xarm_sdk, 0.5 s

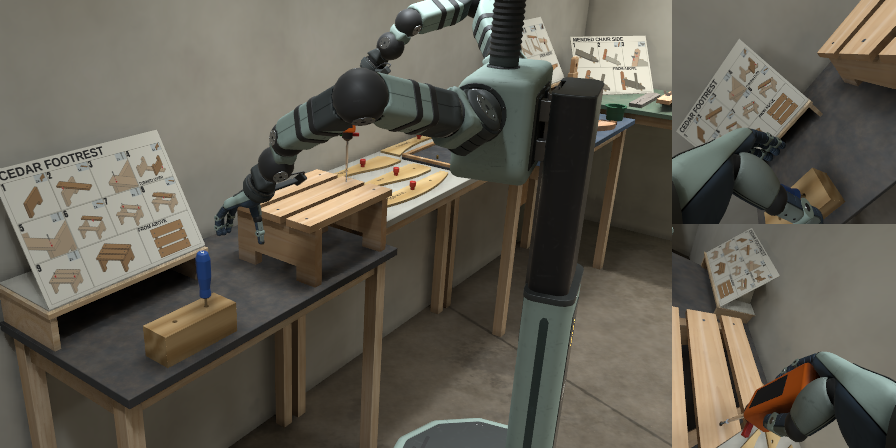R 480 -182 364, 2 5 -100, 97 25 3, 36, tips 6 15 103, 18 62 105, 4 64 106, -10 67 102. L 494 342 218, 1 0 -100, -99 17 -1, 80, tips 12 7 104, 18 -85 105, 4 -86 105, -11 -86 102. Base. Camera -245 1576 832, 36 -85 -38, -92 -40 2
right.set_servo_cartesian([480.3, -181.7, 364.2, 178.0, -2.2, 104.8])
right.set_gripper_position(375)
right.move_thumb(5.7, 14.9, 103.5)
right.move_index(18.5, 61.8, 105.3)
right.move_middle(3.6, 64.3, 105.5)
right.move_ring(-10.1, 67.0, 102.2)
left.set_servo_cartesian([493.5, 342.0, 217.5, -179.6, 0.2, -99.6])
left.set_gripper_position(840)
left.move_thumb(12.4, 6.9, 104.1)
left.move_index(17.7, -85.1, 105.0)
left.move_middle(3.6, -85.7, 104.9)
left.move_ring(-10.5, -86.0, 102.1)
base.move(0.0, 0.0, 0.0)

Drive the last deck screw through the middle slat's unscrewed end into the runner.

right.set_servo_cartesian([480.0, -182.8, 343.6, 178.0, -2.2, 104.8])
right.set_gripper_position(218)
right.move_thumb(11.7, 50.9, 90.4)
right.move_index(17.2, 41.7, 99.3)
right.move_middle(3.3, 51.9, 102.0)
right.move_ring(-10.1, 62.0, 101.2)
left.set_servo_cartesian([493.3, 342.2, 217.5, -179.6, 0.1, -99.6])
left.set_gripper_position(841)
left.move_thumb(12.5, 7.1, 104.0)
left.move_index(17.8, -85.8, 105.6)
left.move_middle(3.6, -85.5, 104.9)
left.move_ring(-10.6, -85.9, 102.1)
